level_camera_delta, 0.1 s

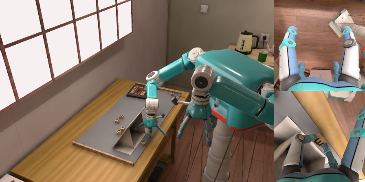R 59 987 1210, -6 100 1, -26 0 -96, 23, tips 0 -19 124, 99 0 106, 0 17 123, -98 0 106. L 206 582 729, 0 100 0, -39 0 92, 126, tips 0 73 123, 73 0 123, 0 -73 123, -73 0 123. Base. Camera 1043, -1 49 87, 100 2 0

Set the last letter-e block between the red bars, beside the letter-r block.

R543484494500494500486t500506498i500500500m500491496r500500500 L500500500 B500500500
